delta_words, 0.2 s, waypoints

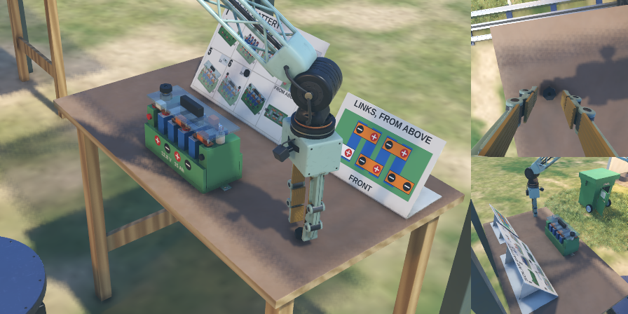R 180 940 1177, 1 100 0, -37 0 93, 56. Base. Camera 1787, 2 55 84, 100 -3 0

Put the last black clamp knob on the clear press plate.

R down 12 tipaway 0 B500500500
